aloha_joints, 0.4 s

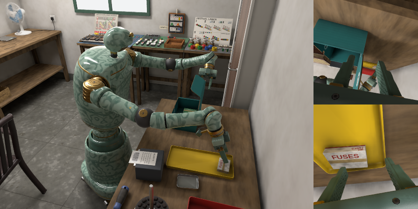R joints 93 22 -58 40 76 -88 39, 785 -316 44, 43 -9 -90, 1 100 -10, 70. L joints 85 28 -38 57 139 -121 -25, 652 181 125, -5 -75 -66, 100 -4 -3, 40. Torso joints 197. Base. Camera 663 -1121 794, -21 82 -53, 97 24 0
[1.481, 0.490, -0.669, 0.986, 2.433, -2.113, -0.436, 0.37, 1.621, 0.383, -1.015, 0.696, 1.333, -1.538, 0.677, 0.63, 0.197, 0.000, 0.000, 0.000]

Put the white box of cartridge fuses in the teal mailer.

[1.481, 0.490, -0.669, 0.986, 2.432, -2.113, -0.437, 0.37, 1.666, 0.401, -0.957, 0.599, 1.405, -1.613, 0.716, 0.63, 0.197, 0.000, 0.000, 0.000]
